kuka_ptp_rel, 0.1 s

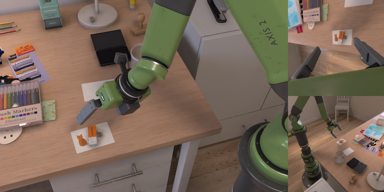R joints -48 35 135 -4 -24 51, 261 312 122, 30 42 -86, 27 -90 -34, 104. Camera -241 394 759, 62 -23 -75, -32 -95 3

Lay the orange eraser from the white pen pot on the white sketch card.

PTP_REL {A1 0.23, A2 -0.40, A3 1.71, A4 1.08, A5 -3.23, A6 -0.19}
